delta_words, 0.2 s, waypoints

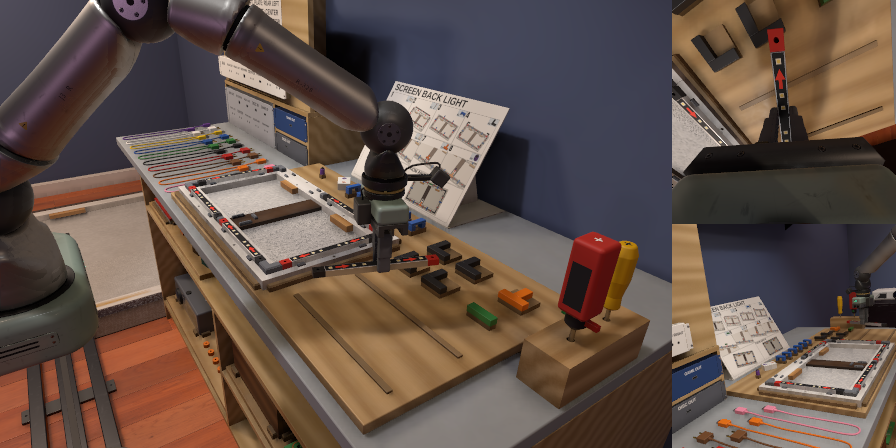R 75 402 687, 1 100 0, 19 0 -98, 15. Camera 502, 0 44 90, 100 0 0

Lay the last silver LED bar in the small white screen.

R left 20 up 3 away 61 cw 8 close 15
